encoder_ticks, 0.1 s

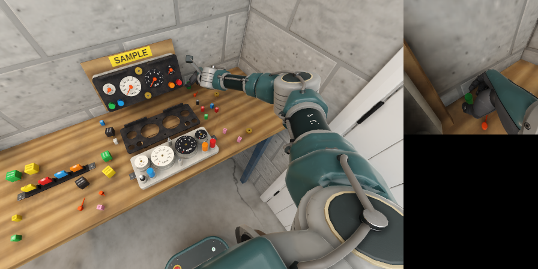R joints 71 42 -95 60 34 -25 120, 775 -280 36, 49 46 -75, 69 -73 1, 21, tips 15 22 124, 15 72 125, 6 44 75, -10 40 66, -21 39 60. Torso joints 737. Base. Camera 120 -35 597, 51 -24 -82, -43 -90 0
2854,2521,966,2725,2435,1761,3416,21,15,22,124,15,72,125,6,44,75,-10,40,66,-21,39,60,737,0,0,2048

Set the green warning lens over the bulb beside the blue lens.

2843,2515,972,2714,2425,1768,3421,20,16,22,124,15,71,126,6,43,74,-10,40,65,-21,39,59,737,0,0,2048
